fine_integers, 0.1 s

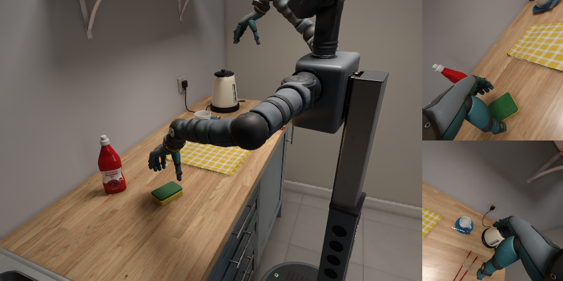R 475 -267 433, 0 0 -100, 100 0 0, 96, tips 15 -12 123, 21 106 124, 4 106 125, -13 107 122, -28 104 102. L 409 376 106, 1 0 -100, -98 21 -1, 82, tips 15 1 124, 21 -95 125, 4 -95 125, -12 -96 122, -28 -97 106. Camera -202 962 639, 53 -72 -45, -82 -58 -4
47526,-26701,43271,-22210,-22201,24,9600,1492,-1202,12307,2112,10563,12425,394,10632,12533,-1256,10667,12163,-2815,10435,10223,40932,37575,10574,-19758,24381,-70,8166,1514,149,12431,2105,-9514,12545,408,-9521,12532,-1240,-9589,12154,-2818,-9707,10609

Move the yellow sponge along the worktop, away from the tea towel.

47527,-26714,43280,-22213,-22202,6,9600,1492,-1200,12307,2112,10562,12425,393,10631,12533,-1256,10666,12164,-2815,10434,10224,40982,37603,10470,-19770,24365,-60,8199,1528,181,12428,2100,-9514,12518,404,-9450,12531,-1246,-9583,12157,-2816,-9692,10615
